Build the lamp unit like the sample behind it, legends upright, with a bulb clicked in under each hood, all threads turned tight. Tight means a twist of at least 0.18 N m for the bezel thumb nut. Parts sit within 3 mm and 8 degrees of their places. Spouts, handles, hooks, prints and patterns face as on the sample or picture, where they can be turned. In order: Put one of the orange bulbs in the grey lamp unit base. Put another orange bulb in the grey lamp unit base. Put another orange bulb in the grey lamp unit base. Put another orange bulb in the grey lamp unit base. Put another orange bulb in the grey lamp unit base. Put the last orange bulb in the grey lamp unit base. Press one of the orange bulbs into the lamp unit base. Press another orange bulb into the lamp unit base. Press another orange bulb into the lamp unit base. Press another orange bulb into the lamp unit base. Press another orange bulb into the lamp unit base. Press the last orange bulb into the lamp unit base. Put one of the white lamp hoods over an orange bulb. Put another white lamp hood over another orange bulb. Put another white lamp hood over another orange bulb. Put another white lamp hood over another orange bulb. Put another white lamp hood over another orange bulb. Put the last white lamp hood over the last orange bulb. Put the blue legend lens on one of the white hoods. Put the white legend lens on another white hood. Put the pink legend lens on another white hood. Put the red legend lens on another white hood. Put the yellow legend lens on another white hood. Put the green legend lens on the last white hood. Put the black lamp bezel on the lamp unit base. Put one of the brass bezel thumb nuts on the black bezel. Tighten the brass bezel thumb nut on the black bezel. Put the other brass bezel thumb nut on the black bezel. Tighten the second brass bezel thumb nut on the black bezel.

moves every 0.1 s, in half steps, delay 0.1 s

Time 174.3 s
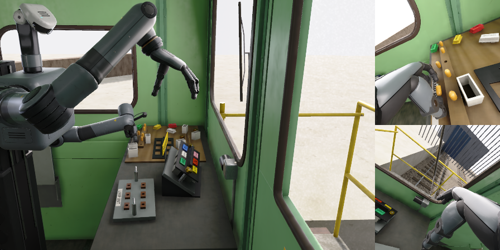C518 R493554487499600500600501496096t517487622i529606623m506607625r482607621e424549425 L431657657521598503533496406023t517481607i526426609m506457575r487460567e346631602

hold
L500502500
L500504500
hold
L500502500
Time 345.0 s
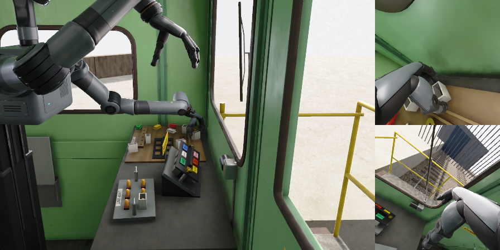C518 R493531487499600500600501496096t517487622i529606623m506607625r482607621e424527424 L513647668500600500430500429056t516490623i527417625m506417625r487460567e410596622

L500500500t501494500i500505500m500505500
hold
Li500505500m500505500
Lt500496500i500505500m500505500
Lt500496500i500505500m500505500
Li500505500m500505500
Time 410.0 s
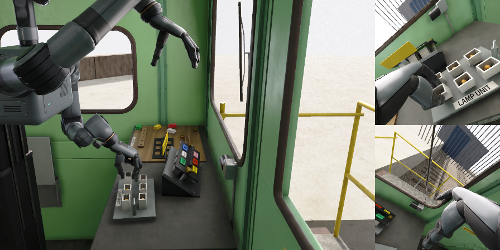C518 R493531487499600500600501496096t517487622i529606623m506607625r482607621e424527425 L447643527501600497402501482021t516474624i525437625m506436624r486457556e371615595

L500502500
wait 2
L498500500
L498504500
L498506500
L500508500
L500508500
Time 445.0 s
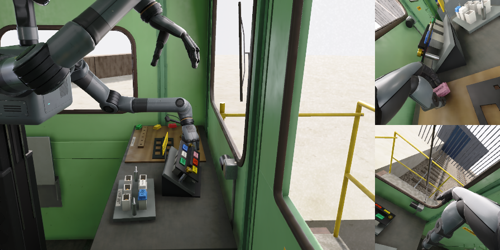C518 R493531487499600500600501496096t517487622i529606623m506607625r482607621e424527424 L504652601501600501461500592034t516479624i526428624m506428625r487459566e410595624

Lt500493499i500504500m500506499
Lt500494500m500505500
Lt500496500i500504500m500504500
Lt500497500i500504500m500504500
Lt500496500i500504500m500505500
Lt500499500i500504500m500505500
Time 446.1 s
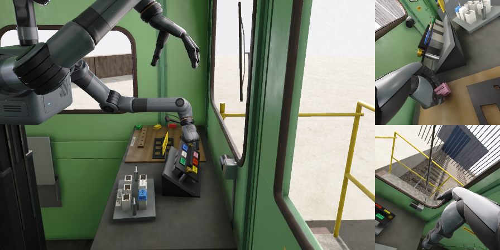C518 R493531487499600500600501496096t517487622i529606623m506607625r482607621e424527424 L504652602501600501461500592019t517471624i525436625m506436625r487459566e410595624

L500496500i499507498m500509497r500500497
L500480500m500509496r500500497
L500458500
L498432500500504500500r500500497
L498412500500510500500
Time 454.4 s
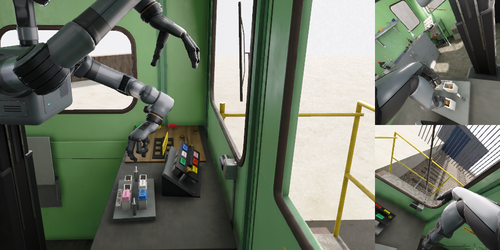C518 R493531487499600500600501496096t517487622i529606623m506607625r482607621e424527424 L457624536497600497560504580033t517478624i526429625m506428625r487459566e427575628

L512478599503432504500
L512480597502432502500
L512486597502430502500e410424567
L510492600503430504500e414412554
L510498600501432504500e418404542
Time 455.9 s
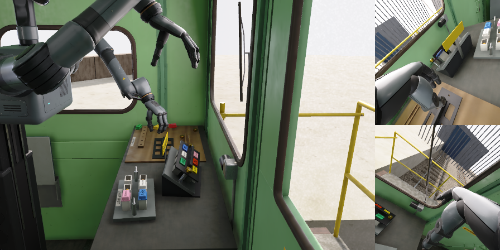C518 R493531487499600500600501496096t517487622i529606623m506607625r482607621e424527424 L465623607498600492413502549033t517478624i526429625m506428625r487459566e384521655

L507508541498470500500
L505510546498466498500
Re500498500 L503510546498466498500e496500501
L502510548498466498500e492502499
L503512570498452500500e489496498
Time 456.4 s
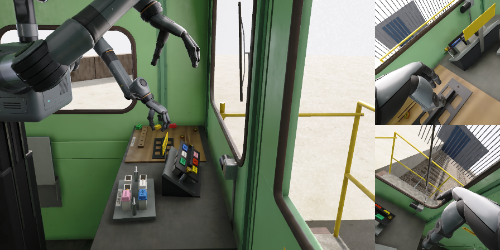C518 R493532487499600500600501496096t517487622i529606623m506607625r482607621e424527424 L467627619500600491402502521033t517478624i526429625m506428625r487459566e383521655

L510510588498438500500e490496500
L507518596496432503500
L508520598496430501500
L506522600498428500500
L508520598500430500500
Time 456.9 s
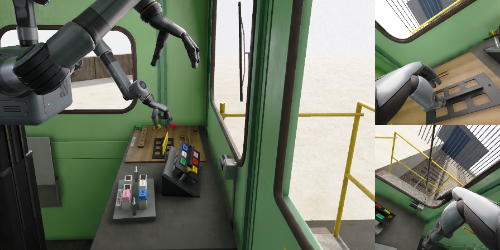C518 R493531487499600500600501496096t517487622i529606623m506607625r482607621e424527424 L469630643506599489407501463033t517478624i526429625m506428625r487459566e382522655

L508520598500430500500
L509520596498430500500
L509518596498430500500
L510520598500428500500
L510520598500428498500
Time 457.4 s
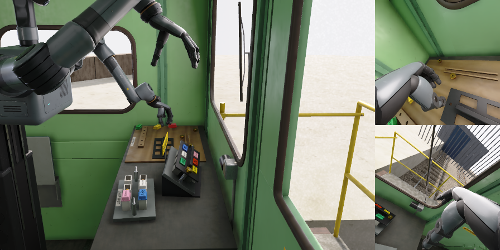C518 R493531487499600500600501496096t517487622i529606623m506607625r482607621e424527424 L472635667512599492442500418033t517478624i526429625m506428625r487459566e385528657

L510520598500430498500
L510520600500430498500e542550497
L512522599500432498500
L512520597502444500500
L509520592500456500500
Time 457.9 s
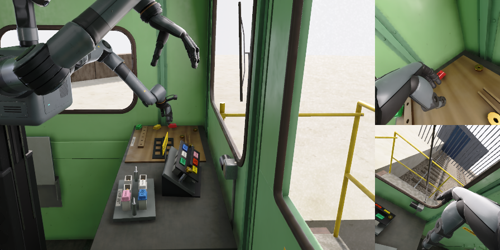C518 R493531487500600500600500496096t517487622i529606623m506607625r482607621e424527425 L476640695517598500503500400033t517478624i526429625m506428625r487459566e394540657

L508516574500472500500
L506512552500486500500
L501508528
hold
L498500500
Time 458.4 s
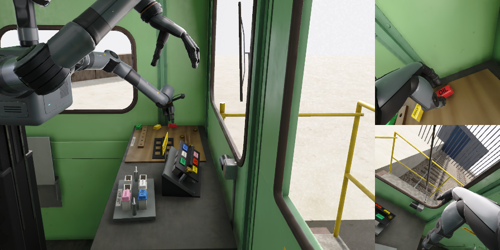C518 R493531487499600500600501496096t517487622i529606623m506607625r482607621e424527425 L478643713517599504525500403033t517478624i526429625m506428625r487459566e403552654

hold
hold
L503506504
L506512509
L506518509502500500500
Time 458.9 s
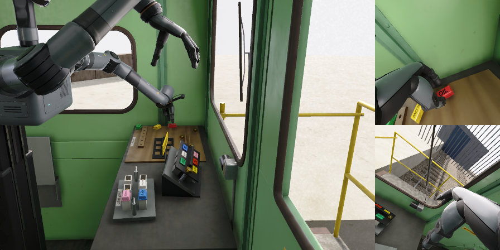C518 R493531487499600500600501496096t517487622i529606623m506607625r482607621e424527425 L478645714517599504525500403033t517478624i526429625m506428625r487459566e404553653

L503522508
L501524504
L500522502
L500520500
L500514500
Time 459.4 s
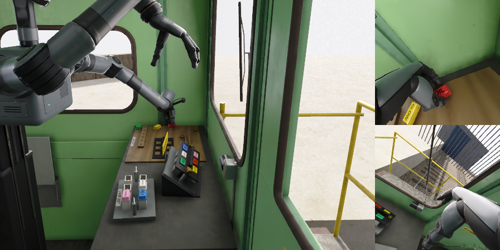C518 R493531487499600500600501496096t517487622i529606623m506607625r482607621e424527425 L478650715517598505525501403033t517478624i526429625m506428625r487459566e406558651

L500508500
hold
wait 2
Lt500495500i500504500m500505500
Li500505500m500506500
Lt500495500m500506500
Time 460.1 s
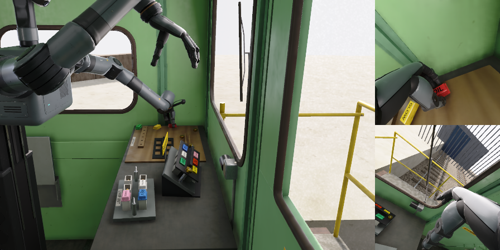C518 R493531487499600500600501496096t517487622i529606623m506607625r482607621e424527425 L478652715517598505525501403031t517477624i526429625m506429625r487459566e407560650

Lt500496500i500505500m500506499
Lt500496500i500505500m500506499
Lt500501500i500505500m500501500
Li500503500
Lt500493498i500502499m500502499
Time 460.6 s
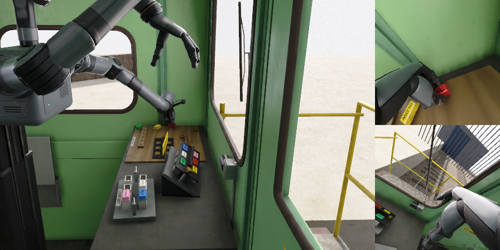C518 R493531487499600500600501496096t517487622i529606623m506607625r482607621e424527425 L478651715517598505525501403021t517474624i525437625m506436625r487459566e407559650

Lt501486497i500503499m500505498r500500497
Lt502481495i500506498m500508497
L497494496t502484496r500500497
L496482486i499509497m500508497r500500497
L495472468500502498500r500500497
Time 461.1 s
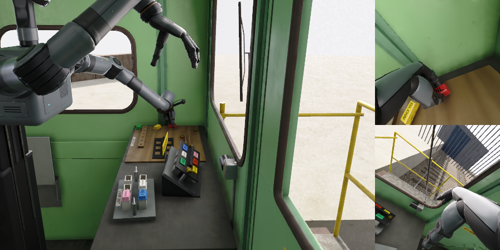C518 R493531487499600500600501496096t517487622i529606623m506607625r482607621e424527425 L478651714517598505525501403017t517470623i525436625m506436625r487459563e406559651

L492472436500504498500
L486478411500508500500r500500497e466448518
L483482397500516500500e470448515
L485486393498522500500e469452511
L484490389498526502500r500499498e473460508
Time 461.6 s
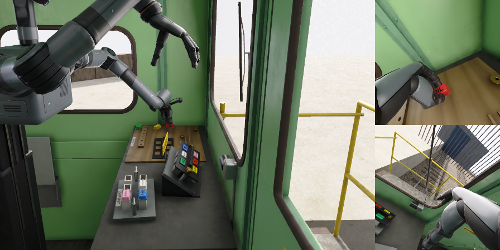C518 R493531487499600500600501496096t517487622i529606623m506607625r482607621e424527424 L475644694518598504516501401017t517471623i525437625m506437625r487459559e397544656

L484488389498530500500
L484488391498530500500
L484488391498530500500r500499499
L486488389500530500500
L484488389500530500500
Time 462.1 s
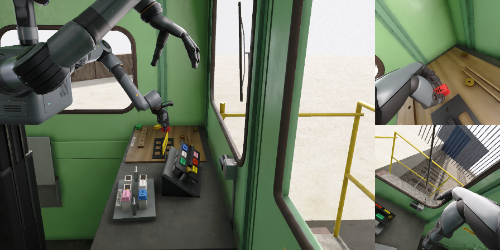C518 R493531487499600500600501496096t517487622i529606623m506607625r482607621e424527424 L471641664518598499490501401017t517471623i525437625m506437625r487458557e391538657

L486490391498530500500
L486490391498530500500
L484490391498530502500
L484488391498530500500
L484488389500530500500e512518498
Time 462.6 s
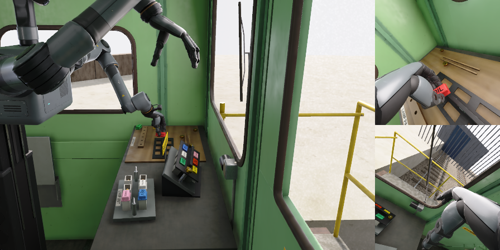C518 R493531487499600500600501496096t517487622i529606623m506607625r482607621e424527424 L467638634516598494463500407017t517471623i525437625m506437625r486458557e391539657

L484488389500528500500e520522497
L486488389498530500500
L486488391498530500500
L484490391500530500500
L486488391500530500500
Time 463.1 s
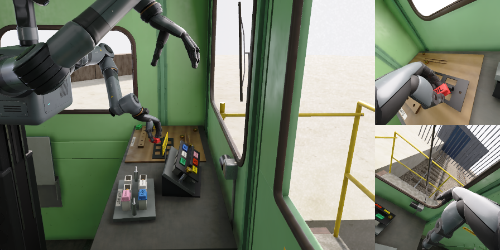C518 R493531487499600500600501496096t517487622i529606623m506607625r482607621e424527424 L462635604514598489439500421017t517471623i525437625m506437625r486458557e397548656

L486488389500530500500e540552481
L486488389500528500500e546554474
L486488389498530502500
L484488389498530502500
L484488391500530500500
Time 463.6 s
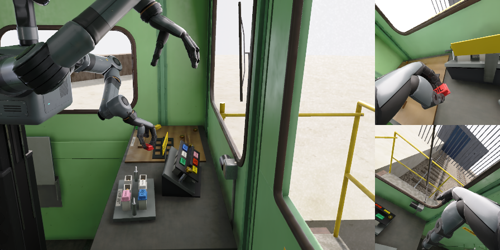C518 R493531487499600500600501496096t517487622i529606623m506607625r482607621e424527424 L459632577511598487421500438017t517471623i525437625m506437625r486458557e406560650

L484490391500530500500e556552446
L486492391498530500500e557544440
L486494389498530500500e556542434
L484496389500528500500e553540427
L484500387500528500500e550538423
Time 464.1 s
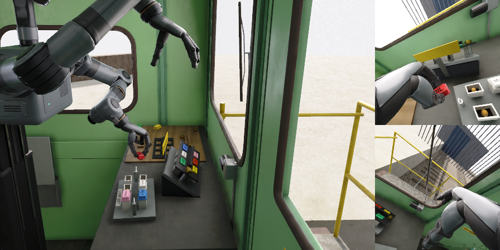C518 R493531487499600500600501496096t517487622i529606623m506607625r482607621e424527424 L454630548507598484407500462017t517471623i525437625m506437625r486458557e420574636

L484504389498528500500e546530420
L485506393498524500500e539528417
L487508397498518500500e533526414
L488514411500512500500
L490520437500506500500
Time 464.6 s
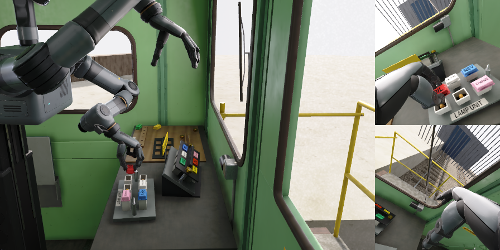C518 R493531487499600500600501496096t517487622i529606623m506607625r482607621e424527424 L450631518503598483401500484017t517471623i525437625m506437625r486458557e432582613

L494522464
L498520486
L500514498
L500510502
L500506500
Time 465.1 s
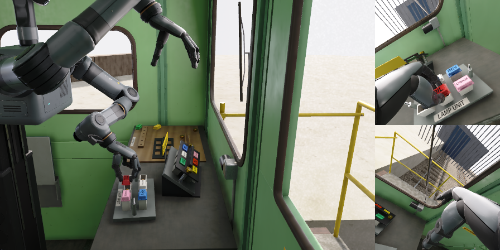C518 R493531487499600500600501496096t517487622i529606623m506607625r482607621e424527424 L449636509502599483401500486017t517471623i525437625m506437625r486458557e433586604

L500504500
hold
hold
hold
hold
L500502500502502498500
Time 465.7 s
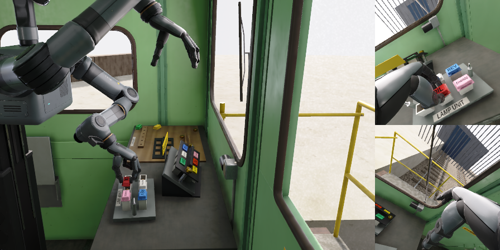C518 R493531487499600500600501496096t517487622i529606623m506607625r482607621e424527424 L449637509502598483401500486017t517471623i525437625m506437625r486458557e432587604

L502504500504504497500
L502504500504504497500
L502506502504502499500
L500508502
L500510500
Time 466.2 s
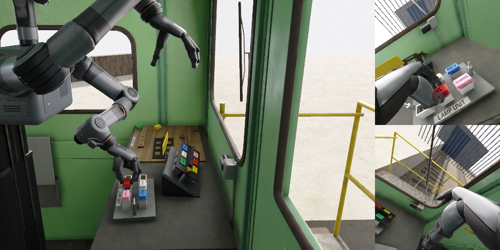C518 R493531487499600500600501496096t517487622i529606623m506607625r482607621e424527424 L449639509503599486401502489017t517471623i525437625m506437625r486458557e433586603

L500510500
L500508500
L498508500
L498510500e502498498
L500510500
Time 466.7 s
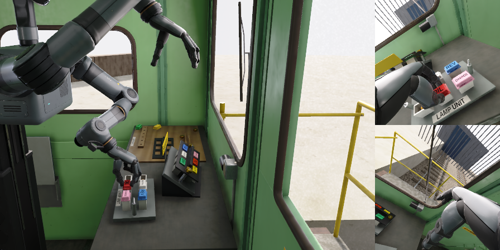C518 R493531487499600500600501496096t517487622i529606623m506607625r482607621e424527424 L449641509503599486401502489017t517471623i525437625m506437624r486458557e433587603

L500508500
L500500500
hold
L502500500500500500500
L500500500
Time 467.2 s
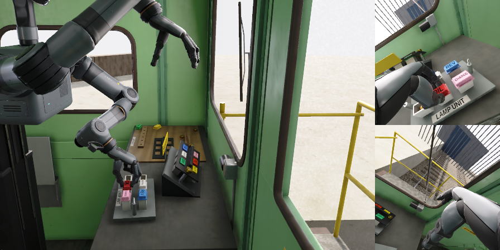C518 R493531487499600500600501496096t517487622i529606623m506607625r482607621e424527424 L450641509504599486401502489017t517471623i525437624m506437624r486458557e433587603

hold
hold
hold
Lt503485496
Lt501493498i500504499m500504499
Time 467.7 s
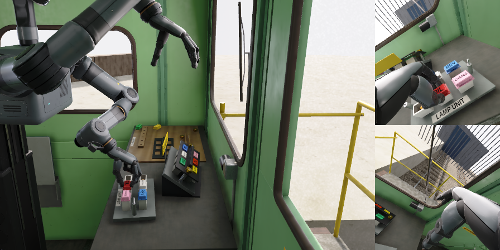C518 R493531487499600500600501496096t517487622i529606623m506607625r482607621e424527424 L449641509504599486401502489017t517471623i525437624m506437624r486458557e433587603

Lt500501500i500499500m500499500
hold
Lt500501500i500498500m500498500
Lt500502500i500498500m500497500
Lt500503500i500497500m500496500
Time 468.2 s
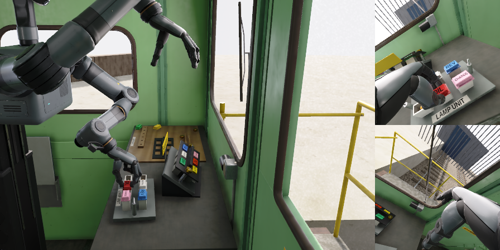C518 R493531487499600500600501496096t517487622i529606623m506607625r482607621e424527424 L449641509504599486401502489022t517473624i525434625m506435624r486458557e433587603

Lt500506500i501494500m500494500r500501504
Lt500504500m500495500r500502506
Lr500502508
hold
L499490504r500500504
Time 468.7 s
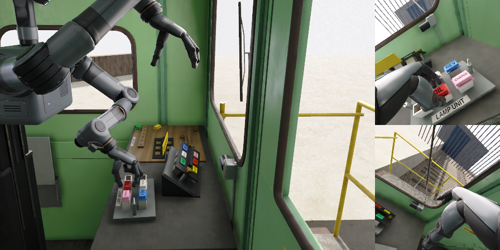C518 R493531487499600500600501496096t517487622i529606623m506607625r482607621e424527424 L449641509504599486401502489032t517478624i526429625m506429624r487460564e433587603

L500472512
L501462534500496500500
L502464564500492500500r500500501e493478558
L502472589500482500500e482478574
L502478601500472500500e472482575
